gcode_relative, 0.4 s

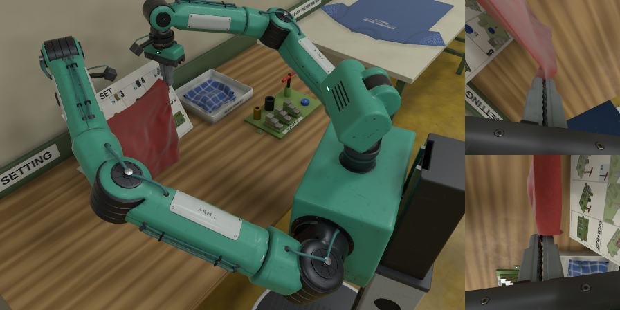R 647 -142 357, 0 0 -100, 100 -8 0, 3. L 721 134 361, 1 0 -100, -51 86 0, 2. Base. Camera 27 687 1023, 32 -65 -69, -90 -44 -1

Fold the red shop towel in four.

T1 G91 G1 X0.0 Y0.0 Z0.0 A0.0 B0.0 C0.0 S5.5
T2 G91 G1 X0.0 Y0.0 Z0.0 A0.0 B0.0 C0.0 S5.5
